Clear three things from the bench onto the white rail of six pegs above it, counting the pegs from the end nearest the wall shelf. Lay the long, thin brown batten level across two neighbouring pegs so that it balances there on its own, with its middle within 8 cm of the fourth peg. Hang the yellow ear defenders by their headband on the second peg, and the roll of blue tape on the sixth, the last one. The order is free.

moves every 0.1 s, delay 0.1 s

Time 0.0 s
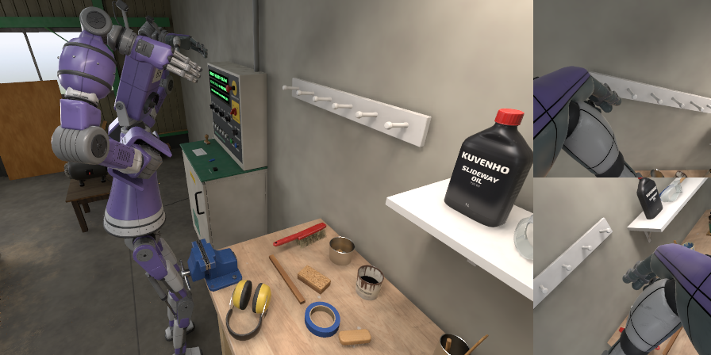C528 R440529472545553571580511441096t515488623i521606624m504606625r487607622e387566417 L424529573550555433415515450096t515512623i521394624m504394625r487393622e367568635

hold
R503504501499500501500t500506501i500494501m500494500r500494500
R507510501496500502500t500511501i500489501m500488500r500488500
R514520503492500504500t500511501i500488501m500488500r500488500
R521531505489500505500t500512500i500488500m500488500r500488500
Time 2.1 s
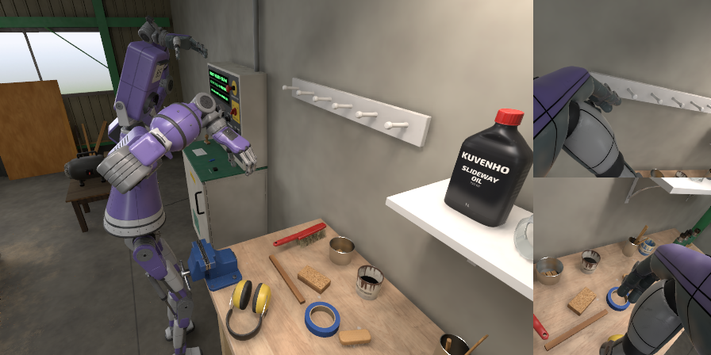C528 R482608462509599512585499448057t515511624i521582626m504583625r488583622e412583411 L423528573550555433415516450096t515512623i521394624m504394625r487393622e367568635

R515545477493495505500e492508495
R513543474494495504500
R511543471495495504500
R510543470496494504500
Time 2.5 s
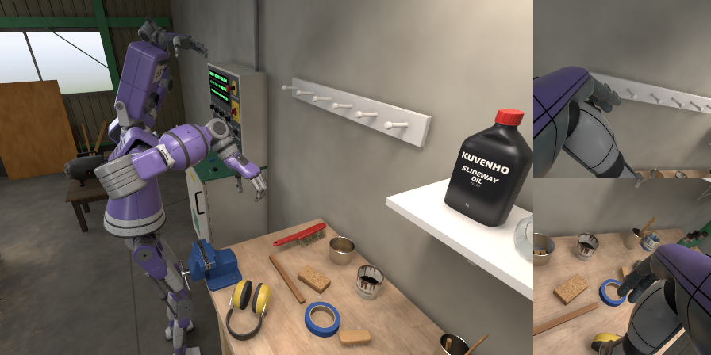C528 R487627451501600503589501455057t515511624i521582626m504583625r488583622e408585409 L423529573550555433415515450096t515512623i521394624m504394625r487393622e367568635

R510543469496494503500
R510542468496494503500
R510542467496494504500
R510542467496494504500
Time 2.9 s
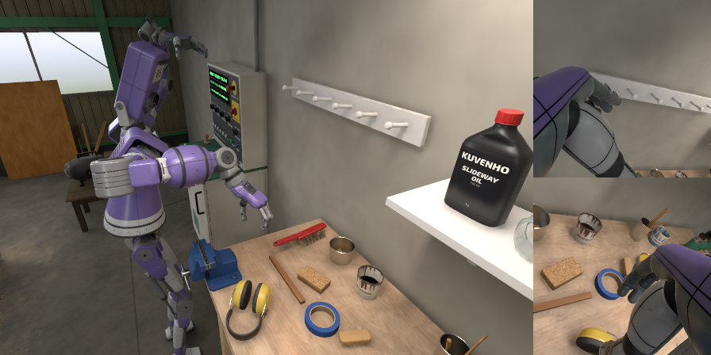C528 R491645437494600498593504464057t515511624i521582626m504583625r488583622e406585409 L423529573550555433415515450096t515512623i521394624m504394625r487393622e367568635

R510544468497494504500
R510543470497495503500
R508545472497495503500
R507546477497496503500
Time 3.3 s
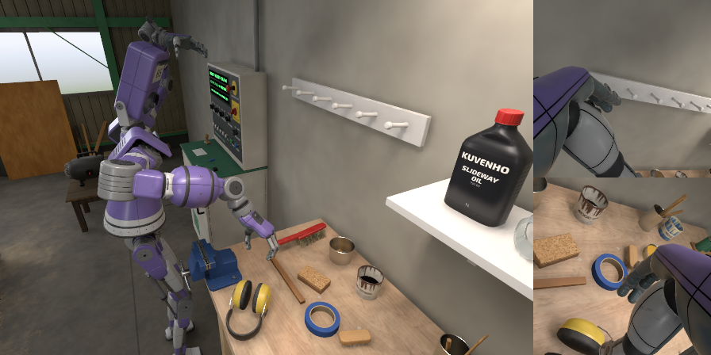C528 R494664425489599493595509472057t515511624i521582626m504583625r488583622e410588409 L424529573550555433415515450096t515512623i521394624m504394625r487393622e367568635

R505547483498497502500
R503547488
R502540493499499500500
R501528497
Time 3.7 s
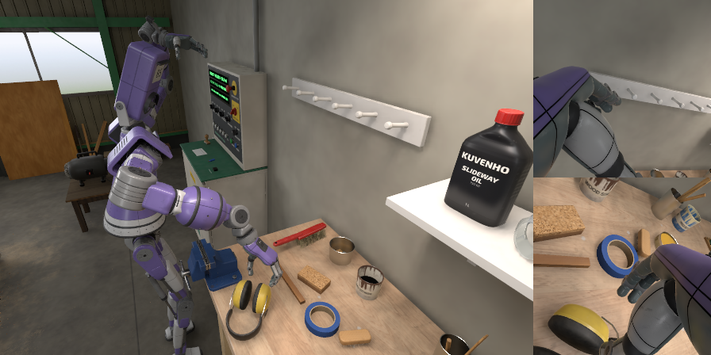C528 R496683419486599491596511475057t515511624i521582626m504583625r488583622e417594409 L424529573550555433415515450096t515512623i521394624m504394625r487393622e367568635

R500515499
hold
R500501500
hold
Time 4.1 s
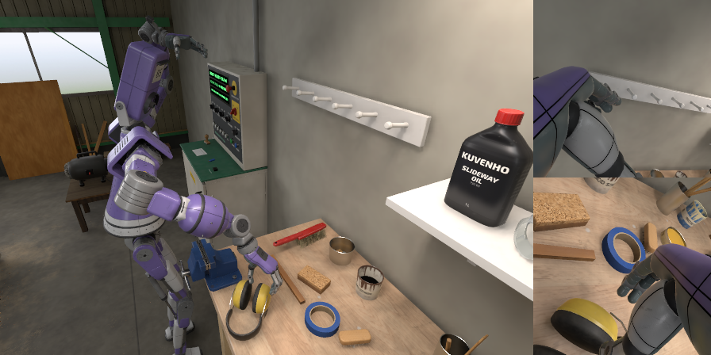C528 R496687419487599490596510475057t515511624i521582626m504583625r488583622e418596409 L423529573550555433415515450096t515512623i521394624m504394625r487393622e367568635

hold
R500502501
R500506501499500500500
R500513502
R500520502498499501500
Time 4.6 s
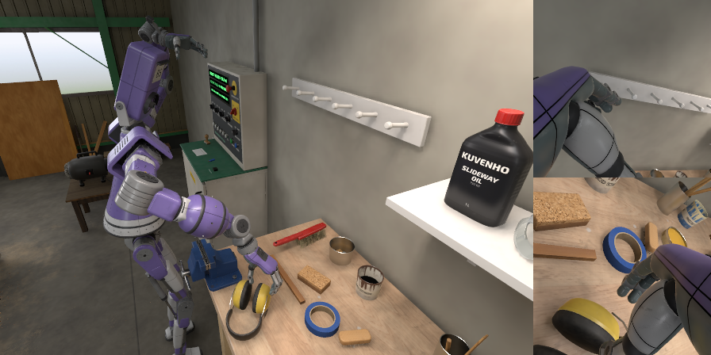C528 R496689419487599489596510475057t515511624i521582626m504583625r488583622e420597410 L423529573550555433415515450096t515512623i521394624m504394625r487393622e367568635

R499524502
R499526501499500500500
R500523500
R500520499
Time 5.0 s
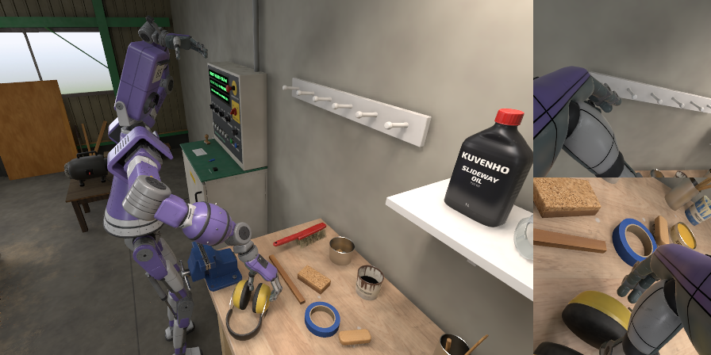C528 R496699420486598488596511475057t515511624i521582626m504583625r488583622e424603411 L424529573550555433415515450096t515512623i521394624m504394625r487393622e367568635

R500514499
R499509500
hold
R500501500
